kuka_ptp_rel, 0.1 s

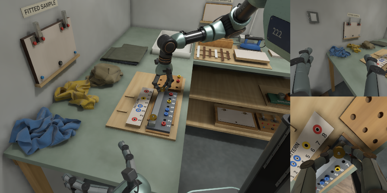R joints -20 47 107 44 -82 168, 333 -427 69, 0 0 -100, -91 -41 0, 23, tips 0 -21 145, 12 20 146, -12 19 146. L joints 5 7 86 91 -51 2, 593 103 229, 63 -77 -7, -77 -63 -5, 126, tips 0 75 145, 12 -74 147, -12 -74 147. Torso joints 855. Base. Camera 525 388 635, -10 -79 -60, -99 11 3

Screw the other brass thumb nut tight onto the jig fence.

R: PTP_REL {A1 0.03, A2 0.17, A3 0.02, A4 0.19, A5 -0.02, A6 -1.27}
R: GRIP(7.9)
R: SET_thumb({thumb_x 0.0, thumb_y -3.4, thumb_z 1.3})
R: SET_index({index_x 0.0, index_y 2.3, index_z 0.6})
R: SET_middle({middle_x 0.0, middle_y 2.2, middle_z 1.5})
